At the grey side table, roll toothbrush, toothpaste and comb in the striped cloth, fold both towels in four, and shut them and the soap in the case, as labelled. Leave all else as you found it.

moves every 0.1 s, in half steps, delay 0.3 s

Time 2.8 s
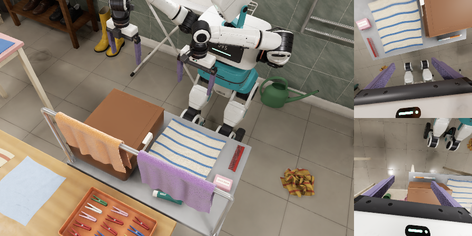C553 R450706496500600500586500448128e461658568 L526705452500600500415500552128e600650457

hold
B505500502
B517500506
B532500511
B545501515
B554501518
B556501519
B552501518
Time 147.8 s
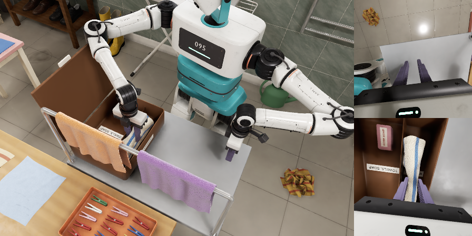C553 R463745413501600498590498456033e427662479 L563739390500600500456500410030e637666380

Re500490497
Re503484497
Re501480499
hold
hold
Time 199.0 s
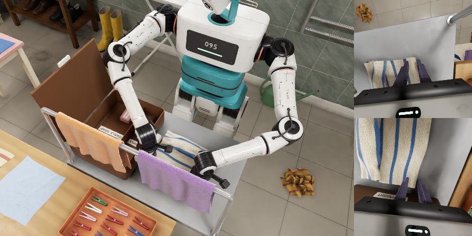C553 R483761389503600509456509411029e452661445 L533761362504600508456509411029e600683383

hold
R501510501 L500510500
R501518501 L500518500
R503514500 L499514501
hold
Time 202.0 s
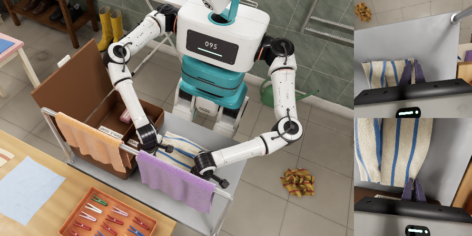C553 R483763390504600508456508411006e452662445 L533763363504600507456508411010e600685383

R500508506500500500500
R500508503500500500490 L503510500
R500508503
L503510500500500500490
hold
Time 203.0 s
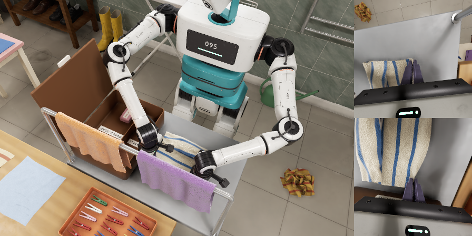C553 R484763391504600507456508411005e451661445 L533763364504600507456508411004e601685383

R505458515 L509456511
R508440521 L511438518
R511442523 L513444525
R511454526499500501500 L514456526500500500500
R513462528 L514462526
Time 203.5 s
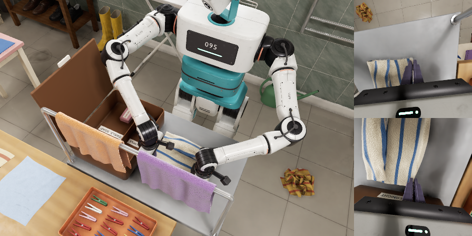C553 R485757393504600508456509411004e448655447 L534757365504600507456508411004e604681382

R513464528 L513462528499498501500
R515468532499500501500 L516466533
R518472537 L519474536
R521476540 L519476539499500499500
R521478540500500500500e494470516 L521478540497500500500
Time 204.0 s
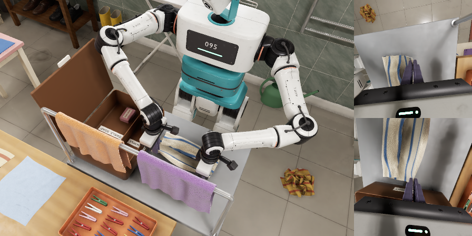C553 R488745401503600507456507411004e445646452 L538744373503600506456506410004e611677382

R521484543497500500500 L521484543
R521492546 L521492546499500501500
R522496547499498501500 L522496547
R521496546 L524498545
R522504544499500501500 L522506544497500500500
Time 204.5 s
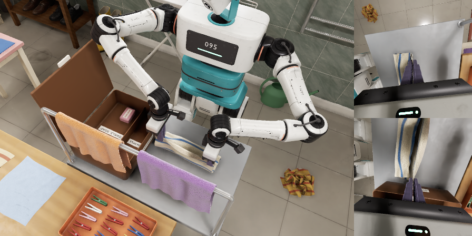C553 R494739412502600504456505410004e443640456 L544739384502600504456504410004e618676382

R521514543496502502500 L521514543496500502500
R519518541496500502500 L521516540496500502500
R521518540496500502500 L519518539
R518522537499500501500 L518524537499500501500
R515526532 L516528533
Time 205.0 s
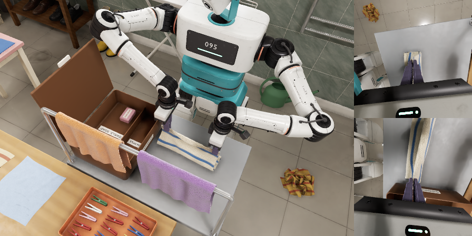C553 R500740424501600502456502410004e443637457 L550740396501600501456501410004e624677384

R516530530e513504485 L516530530
R516530530e515508484 L514530529
R513530528e511514485 L513530528
R510532525 L511530523
R510530522 L510530522
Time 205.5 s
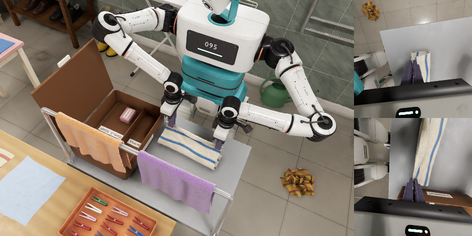C553 R504747433500600501456501410004e446639454 L554747406500600500456500410004e627681386

R511528521 L511528521
R506518514 L508518512
L502506504
hold
L500500500499500499500
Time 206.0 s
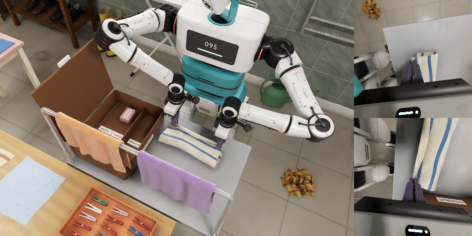C553 R507755440500600501456501410004e448643450 L557755412500600500456500410004e629685388

hold
hold
R501510501505500497500 L502510504507500498500
R503522505512500495500 L502520507514500494500
R503526505515500492500 L502526507518500492500
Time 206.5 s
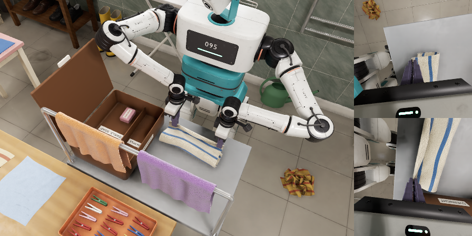C553 R507755440500600501456501410004e448643451 L557755412500600500456500410004e628685388

R503524505514500491510 L502524507517500493510
R502516504508500494507 L503516505510500495507
R502508504504500498518 L502508504503500497518
R501504501 L503504503500500500500
R503504503500500500510 L503504503500500500510
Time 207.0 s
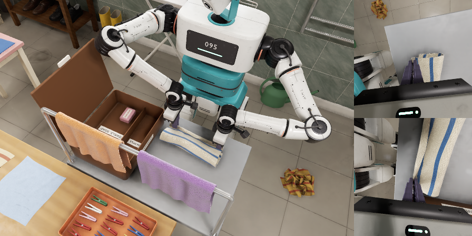C553 R508760441506599511456513411005e446650451 L558761414506599512456513411007e627688388

R505502510 L503502508
R507500517500500500515 L506500514
R508500518 L510498519
R511496515499500501512e508490494 L509494516499500501509
R510474501496500502500e510474498 L509474502497500503500
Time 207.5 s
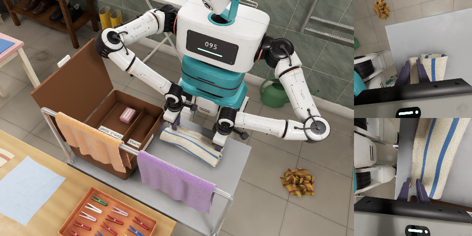C553 R509761443506599513456514411026e446651450 L559761415506599513456514411024e627688388

R509450484495500503512 L511450488496500502507
R509438478495500503500 L510440482493500502500
R509442478496500502500 L509444484495500503500e515462495
R505464486 L505464491
R501488496499500501500
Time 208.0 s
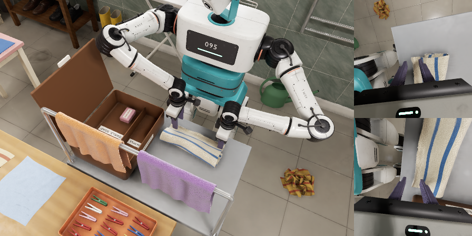C553 R512754443505599509456510411050e448643450 L561754416505599510456511411040e631684388

L500500500
hold
R499496499500500500490 L500500500499500499513
R492470500 L494498495494492500500
R482440502497500500480 L487494491492486503526
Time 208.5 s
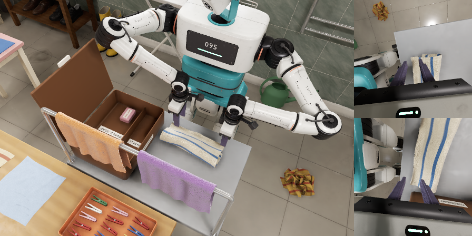C553 R512748440503600507456508411050e448640451 L562748414504600508456509411040e632680388

R476426506496500502500 L484492488489482503500
R475426507496500502500e477450549 L485492489489482503533
R469426507497500503500 L485496492492484503500
R462426509497500503500 L488498495497486500509
R460426512496500502500 L488500495500488500500
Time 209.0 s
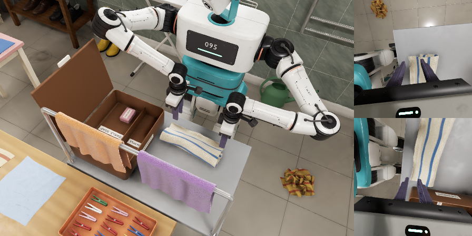C553 R508735441503600505456506410030e443631461 L560747412502600502466502406073e630680387

R458424511496500502500 L488500495500488500509
R460424512497500503500 L490500496500488500500
R462430512 L491500495500490500500
R476458506499500501500 L494500495500494500500
R492486500
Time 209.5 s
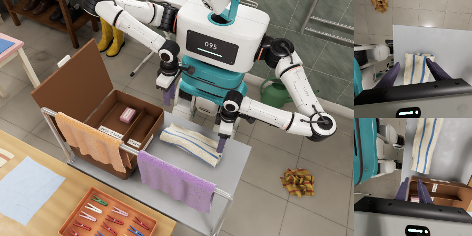C553 R498714444502600501456501410030e434623480 L556746411501600500478500402093e627681386

R500500500 L500500500
R500502500501500501500
B500500499
B500500491
B500500476
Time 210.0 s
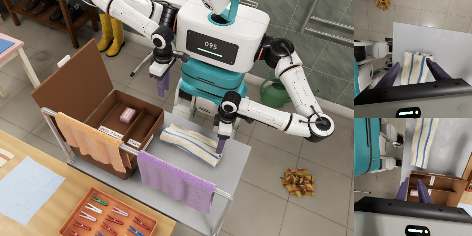C553 R494706445501600500456500410030e432623485 L555746410501600500482500402093e626681386

B500500459
R499500501 L497500500 B500500445
B500500437
B500500434
B500500437
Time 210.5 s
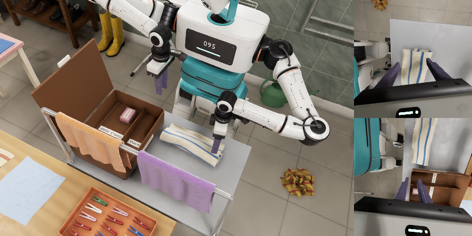C553 R490707451500600500448500415030e432623499 L548746411501600500473500404093e613681378

B500500445
B500500457
B500500472
hold
R501500499 L503500500
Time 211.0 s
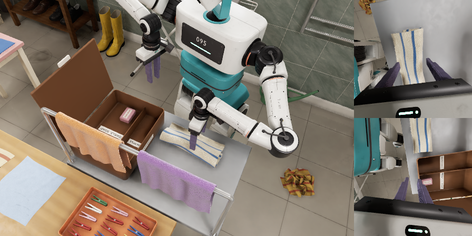C553 R481707467500600500430500429030e435623525 L529746414501600500452500412093e586681368

hold
hold
hold
L500530500500500500495
L499558499
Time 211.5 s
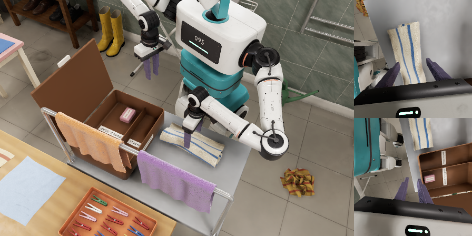C553 R481707469500600500428500431030e436623527 L526746415501600500449500414093e584681368

L500554500501498501500
L500536500
L500526500
L500524500
L499524499
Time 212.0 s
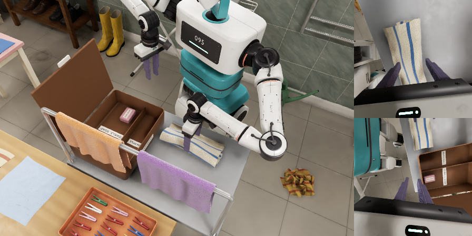C553 R481707469500600500428500431030e436623527 L526756415500600500450500414088e586686369

L500524500
L500514500
L500504500
hold
hold
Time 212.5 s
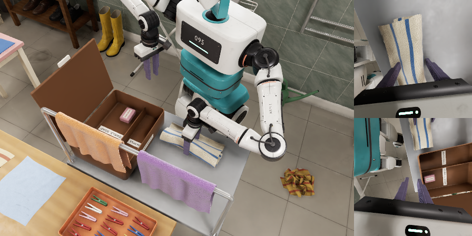C553 R481707469500600500428500431030e436623527 L526762415500600500450500414088e586689370

L500500500500500500496
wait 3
L500500500500500500496
hold
L500500500500500500497
hold
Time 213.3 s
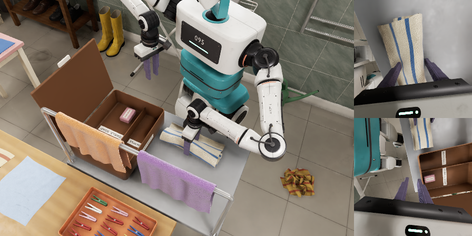C553 R481707469500600500428500431030e436623527 L526762415500600500450500414080e586689370

hold
hold
L500500500500500500496
hold
L500500500500500500496
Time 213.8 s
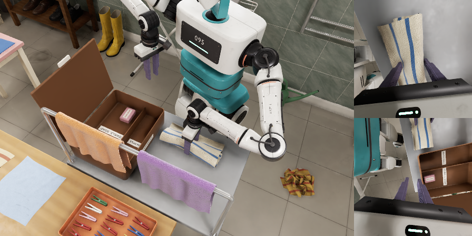C553 R481707469500600500428500431030e436623527 L526762415500600500450500414077e586689370

hold
L500500500500500500497
hold
hold
hold
